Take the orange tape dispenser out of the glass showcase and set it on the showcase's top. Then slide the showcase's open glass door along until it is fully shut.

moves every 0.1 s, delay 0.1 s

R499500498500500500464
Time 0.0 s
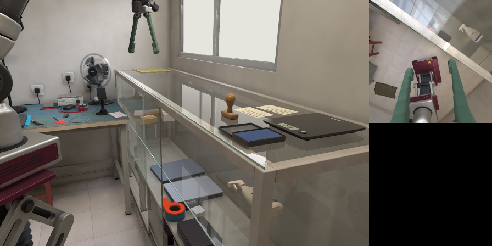C517 R462510527499600499592500461096e404431459

R499504498
R498513498501501499500
R496524499502502498500
R494533499503503498500
R494543499504503498500
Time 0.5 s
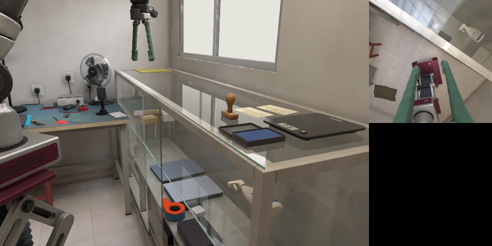C517 R461518527501600501591499459060e403431458

R494549499505504498500
R494552499505504498500
R496553500505504498500
R499553501505504497500
R501553501505504497500
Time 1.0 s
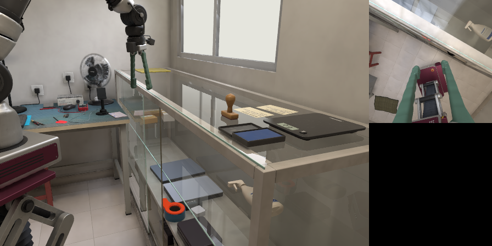C517 R459546528505599509588500452060e404432460

R502553500506504497500
R503553500506504497500
R503553501505504497500
R503554502505504496500
R503552502506504496500
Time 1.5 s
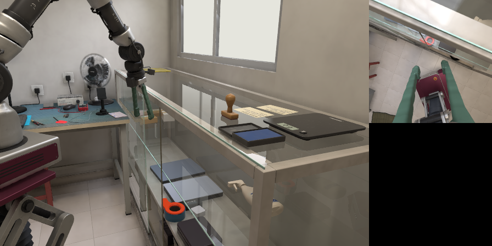C517 R460576529511598517584500445060e414441470

R503551500505504496500
R503546500505504497500
R502538501504503497500
R502527500503503498500
R501516499
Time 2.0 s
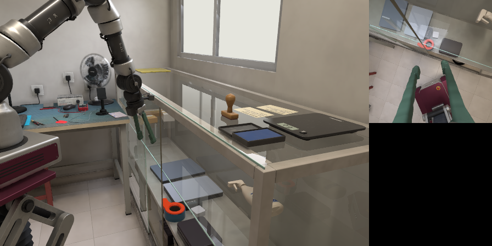C517 R462601530518595524580500440060e425456480

R500507499501500499500
R500502498501500499500
R499500498
hold
hold
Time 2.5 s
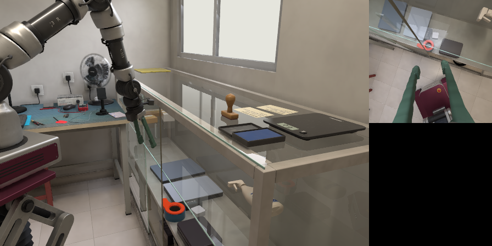C517 R462604530520595525579500439060e427460482

hold
hold
R500498497
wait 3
R499502499
R499507499e500518511
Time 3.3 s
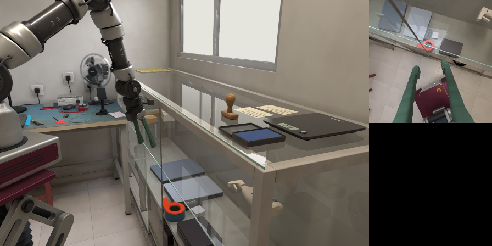C517 R462604530520595525579500439060e427459482

R500513499e499525510
R500520498e499531510
R500524498e500534512
R499525498e502535512
R500521499e501532511
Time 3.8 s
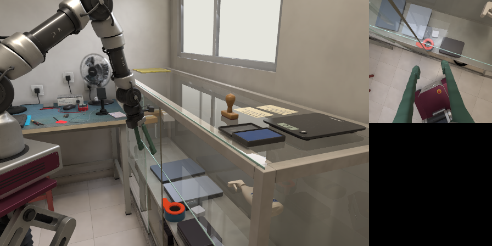C517 R462613529520595525579500439060e427468483

R500518499e500530510
R499518498e500529509
R499518499e500529509
R500518499e500530509
R500519499e500531510
